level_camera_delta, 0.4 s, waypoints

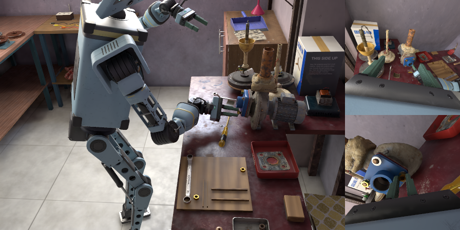R 257 938 1424, 98 15 -14, -20 62 -76, 18. L 109 593 1707, 79 39 -48, -52 0 -85, 90. Base. Camera 1773, -3 55 83, 100 6 0

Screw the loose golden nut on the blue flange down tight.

R500500499596516486495 L500500500500500500500 B500500500
